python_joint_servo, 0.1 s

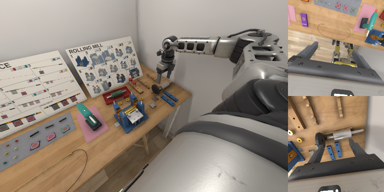R joints 97 79 -106 90 -88 81 11, 409 -477 97, 0 1 -100, -1 -100 -1, 80. L joints 136 51 -102 112 -55 102 -119, 342 207 352, 0 0 -100, 0 -100 0, 110. Torso joints 393. Base. Head -40 46. Camera 102 -52 467, 53 -45 -72, -64 -77 0
right.servo_j([1.699, 1.377, -1.854, 1.567, -1.539, 1.413, 0.189])
right.gripper.move(0.080)
left.servo_j([2.378, 0.898, -1.784, 1.947, -0.952, 1.783, -2.078])
left.gripper.move(0.110)
torso.move(0.393)
base.move(0.000, 0.000, 0.000)
head.move(-0.699, 0.804)

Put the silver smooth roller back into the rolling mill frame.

right.servo_j([1.648, 1.362, -1.867, 1.467, -1.531, 1.351, 0.102])
left.servo_j([2.377, 0.899, -1.785, 1.949, -0.953, 1.782, -2.078])
